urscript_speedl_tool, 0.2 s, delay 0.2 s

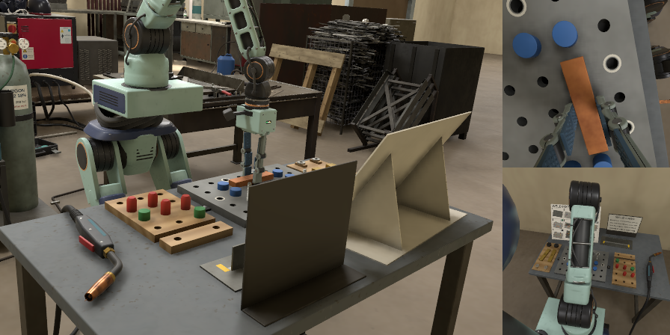R 32 443 1329, 0 100 0, -67 0 74, 29. Base. Camera 488, 2 31 95, 100 -7 0

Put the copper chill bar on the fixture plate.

speedl(in_tool([0.001, 0.000, 0.010, 0.00, 0.00, 0.00]), a=5)
rq_move(180)
set_base([0.000, 0.000, 0.00])
